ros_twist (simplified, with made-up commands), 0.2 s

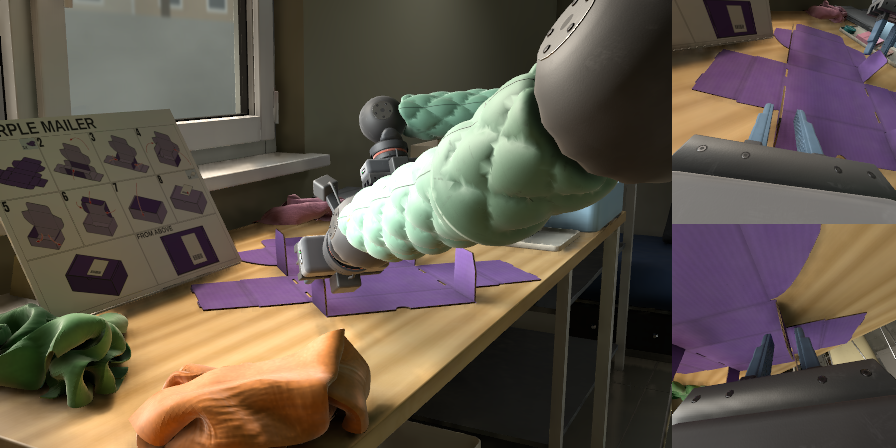R 679 204 63, -51 11 -86, -22 -98 0, 30. L 481 478 55, 86 -19 -47, -22 -98 0, 30. Base. Camera -462 1002 338, 85 -49 -19, -50 -87 0

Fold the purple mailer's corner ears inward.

right_twist: {linear: {x: 0.004, y: 0.006, z: -0.058}, angular: {x: 0.03, y: 0.00, z: 0.00}}
right_gripper: {position: 0.018}
left_twist: {linear: {x: 0.002, y: 0.005, z: -0.082}, angular: {x: -0.01, y: -0.05, z: 0.00}}
left_gripper: {position: 0.018}
cmd_vel: {linear: {x: 0.000, y: 0.000}, angular: {z: 0.00}}
